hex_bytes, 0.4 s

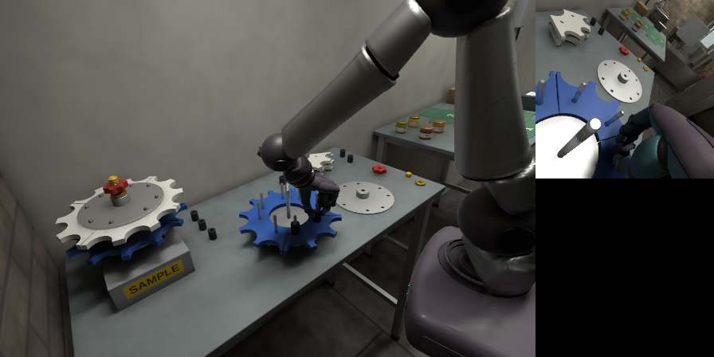R 89 434 594, 0 100 -1, 81 0 58, 14, tips 15 32 124, 23 60 125, 6 61 125, -10 43 56, -22 42 51. Base. Camera 1374, -4 48 88, 100 8 0

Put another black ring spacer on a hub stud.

7FD8077C9800800800CD87FE75682280A85680D801874819800800800800800800800800800
